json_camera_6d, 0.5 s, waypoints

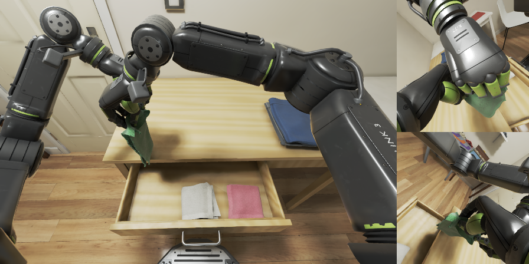R -177 -22 421, 0 60 80, -100 3 -3, 2, tips 14 40 124, 19 58 125, 4 56 126, -13 51 121, -28 53 109. L -164 -80 470, 9 71 70, -100 8 4, 0, tips 15 -34 124, 22 -50 126, 3 -48 126, -12 -46 122, -27 -49 110. Base. Head 0 49. Camera 1346, 0 -66 -75
{"right": {"position": [-0.177, -0.022, 0.421], "rotation": [0.042, 0.798, -0.601, -0.999, 0.031, -0.029], "gripper": 0.002, "thumb": [0.014, 0.040, 0.124], "index": [0.019, 0.058, 0.125], "middle": [0.004, 0.056, 0.126], "ring": [-0.013, 0.051, 0.121], "little": [-0.028, 0.053, 0.109]}, "left": {"position": [-0.164, -0.080, 0.470], "rotation": [0.029, 0.703, -0.710, -0.996, 0.082, 0.041], "gripper": 0.000, "thumb": [0.015, -0.034, 0.124], "index": [0.022, -0.050, 0.126], "middle": [0.003, -0.048, 0.126], "ring": [-0.012, -0.046, 0.122], "little": [-0.027, -0.049, 0.110]}, "base": [0.000, 0.000, 0.000], "head": [0.001, 0.852]}

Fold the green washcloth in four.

{"right": {"position": [-0.197, -0.070, 0.469], "rotation": [0.033, 0.801, -0.598, -0.999, 0.005, -0.048], "gripper": 0.000, "thumb": [0.020, 0.073, 0.105], "index": [0.020, 0.042, 0.117], "middle": [0.005, 0.043, 0.120], "ring": [-0.013, 0.051, 0.121], "little": [-0.028, 0.054, 0.109]}, "left": {"position": [-0.186, -0.128, 0.517], "rotation": [0.030, 0.709, -0.705, -0.998, 0.057, 0.015], "gripper": 0.000, "thumb": [0.020, -0.072, 0.106], "index": [0.018, -0.029, 0.115], "middle": [0.005, -0.037, 0.120], "ring": [-0.012, -0.047, 0.122], "little": [-0.027, -0.049, 0.110]}, "base": [0.000, 0.000, 0.000], "head": [0.000, 0.852]}
